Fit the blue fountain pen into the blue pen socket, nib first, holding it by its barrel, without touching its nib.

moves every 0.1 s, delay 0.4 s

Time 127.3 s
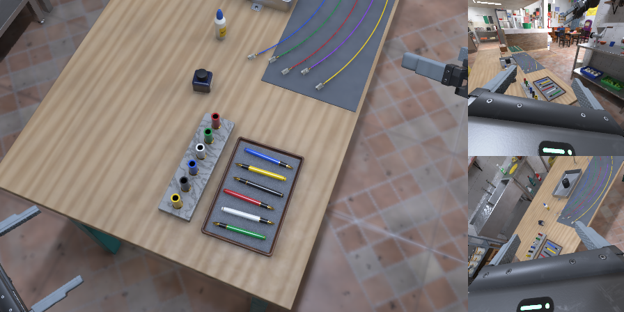C566 R573641351451553570587535534110e667598288 L437668290580508560557522421110e404664183

hold
R500502500 L500502500
R500508500e500509500 L500509500e500509500
R500517500e500518500 L500517500e500518500
R500525500e500525500 L500525500e500525500
R500529500e500526501 L500528500e500526500
R500528500e500525501 L500528500e500525500
R500526500e500525501 L500526500e500524500
R500523500e500524500 L500523500e500523500
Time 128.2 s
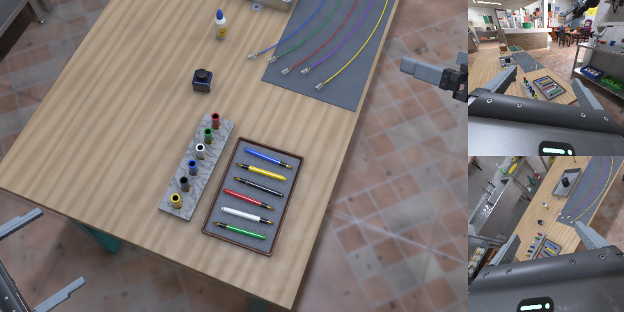C566 R573645351451553570587535534110e667601288 L437672290580508560557522421110e404668184

R500523500e500524500 L500523500e500524500
R500519500e500521498 L500519500e500522500
R500512500e500516498 L500513500e500517500
hold
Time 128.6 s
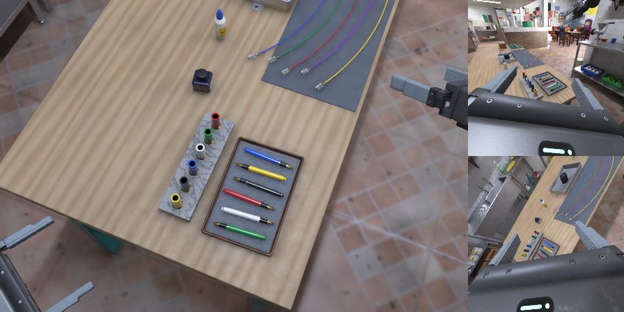C566 R573656352451553570587535534110e667611288 L437683290580508560557522421110e404678183

hold
hold
hold
hold
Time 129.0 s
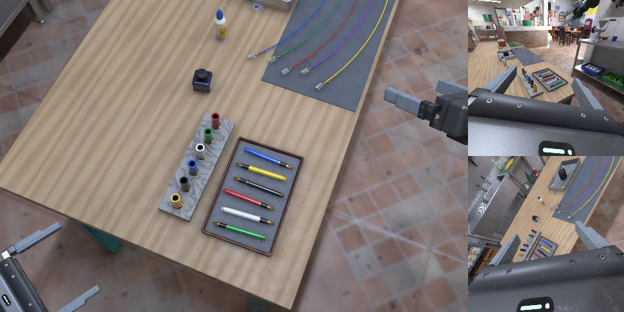C566 R573664352451553570587535534110e667620288 L437691290580508560557522421110e404687184

L500500500
R502500500
R507500503501501501500
R513501508503502502500e510511497
R520502514504504502500e515517496
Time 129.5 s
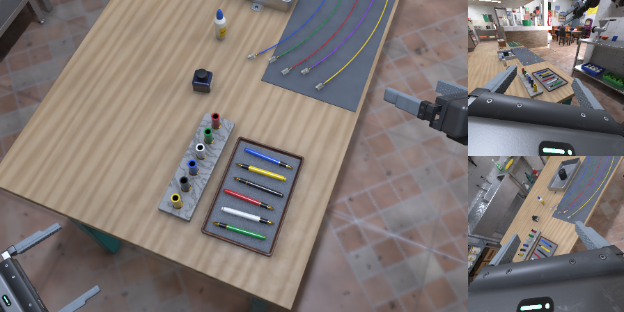C566 R573664352451553570587535534110e667620288 L437691290580508560557522421110e404687184

R526504518505505503500e519524494
R530508520506505504500e523534493
R531514521506505504500e523541494
R530520522506506503500e521549498
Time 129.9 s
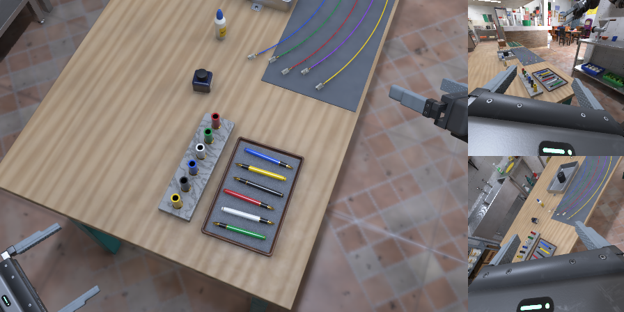C566 R577664354452550572587536534110e669623287 L437690290580508560557522421110e404687184

R525527522506506503500e516557502
R516534520506505502500e510560505
R503539518505503501500e503562509
R490542515504502500500e491563515
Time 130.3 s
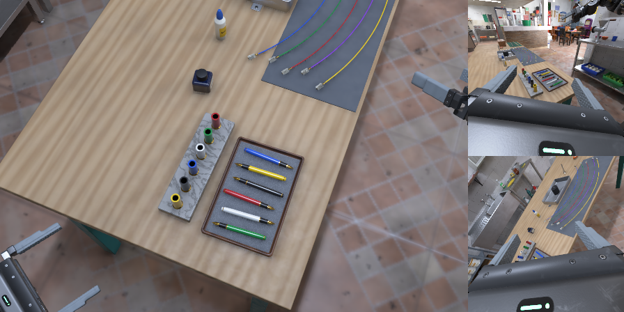C566 R588668362455542578587538530110e677635285 L437690290580508560557522421110e404687184

R475543512504500498500e483563521
R461539507504498497500e475558524
R449536503504495495500e465550527
R441529498504494493500e461543529
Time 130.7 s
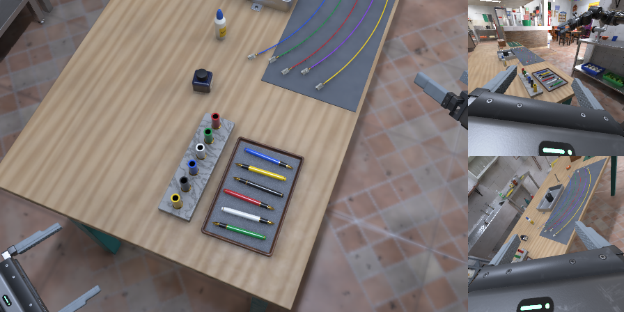C566 R593682370458535584588538528110e682659286 L437690290580508560557522421110e404687184

R436523494505492492500e456534529
R435516490506492492500e456525527
R439511488506491492500e457516524
R444506486506492491500e460510523
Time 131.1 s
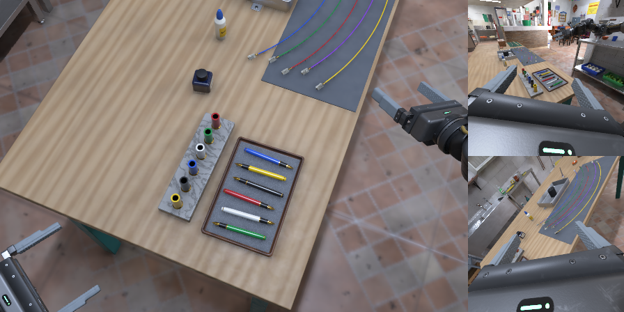C566 R577698372457533584589531534110e672682296 L437690290580508560557522421110e404687183

R454503487505493492500e465506518
R463501488505494494500e472503513
R474500491504495496500e481502508
R486500495e488500504
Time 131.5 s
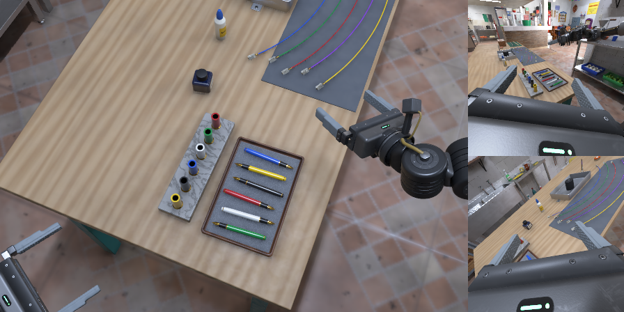C566 R551704369451532581587517546110e654693307 L437691290580508560557522421110e404687183

R495499498501499499500
R499500499
hold
hold
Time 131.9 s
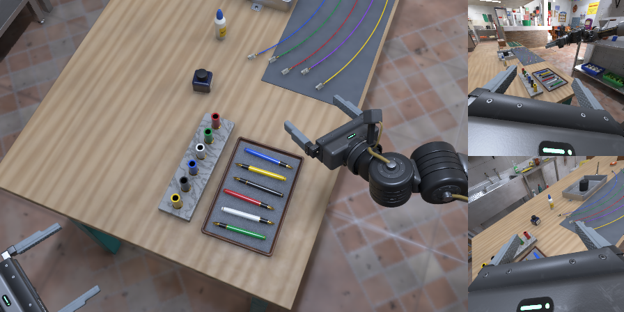C566 R537704365448531579585507553110e642695313 L437691290580508560557522421110e404687184

hold
R498499504502503498495
R496499508504506496489
R492500513505510492500
R490501515505512489489
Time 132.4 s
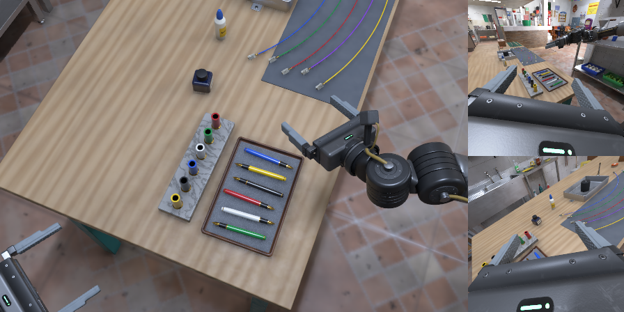C566 R537704364448531579584506553110e641695314 L437690290580508560557522421110e404687184

R488504515502514487500e448524505
R489506514498513486494e436544495
R491512510493511486500e427556482
R493515508489509486494e426550476
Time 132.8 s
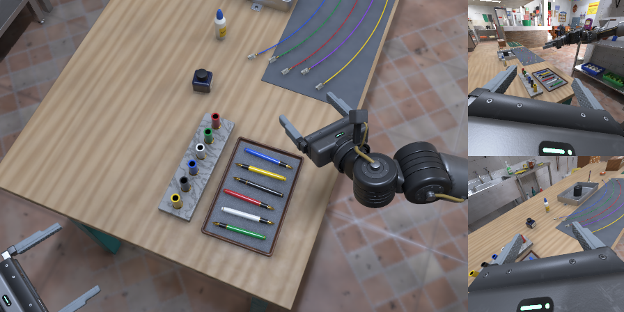C566 R535704368458531585589497545093e636697315 L437690290580508560557522421110e404687184

R493519504486506486500
R492519502485504486493
R491519499484501487500
R490520498484499488494
